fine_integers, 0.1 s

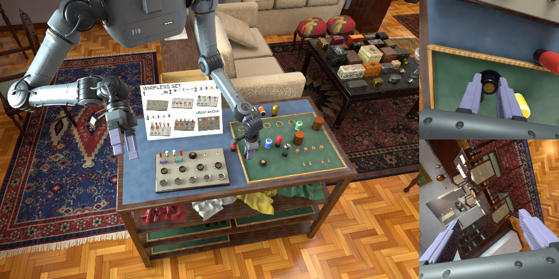R 525 -291 1356, 85 -22 -47, -37 38 -85, 94. L 436 272 899, 1 1 -100, -94 34 0, 27. Base. Camera 1114 -352 2030, -57 34 -75, 50 86 0
52463,-29095,135568,-10951,19103,-9201,9400,43578,27233,89850,-17969,25662,42,2663,0,0,0

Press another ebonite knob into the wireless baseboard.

52465,-29115,135588,-10944,19100,-9209,9400,43584,27198,89768,-17976,25673,52,2092,15,-13,-3
